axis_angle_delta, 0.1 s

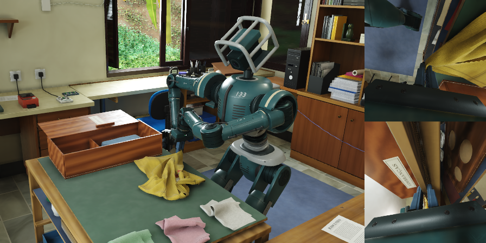R 282 -350 18, 87 49 -3, -4 0 -100, 12. L 259 -199 43, 4 -20 -98, 100 2 4, 5. Base. Camera 1235 1148 764, -56 -76 -32, -81 58 3

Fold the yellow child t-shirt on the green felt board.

right position: 0.3 -0.1 0.6; rotation: -0.55 -0.82 0.12 0.2; gripper: 0.6
left position: -2.0 -0.5 0.1; rotation: -0.11 0.88 -0.45 2.6; gripper: 0.1
base: 0.0 0.0 0.0
